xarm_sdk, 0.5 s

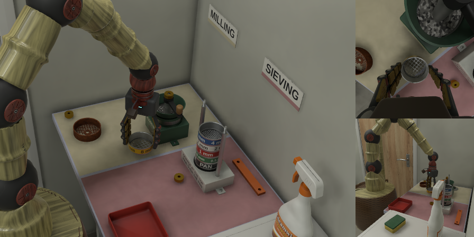R 467 182 52, -1 0 -100, 69 -72 0, 79. Camera -75 -809 1088, 43 64 -64, 86 -51 7
arm.set_servo_cartesian([466.9, 182.5, 51.6, -179.9, 0.4, 43.6])
arm.set_gripper_position(507)

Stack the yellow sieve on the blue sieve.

arm.set_servo_cartesian([483.2, 137.5, 155.5, -179.9, 0.3, 43.1])
arm.set_gripper_position(483)
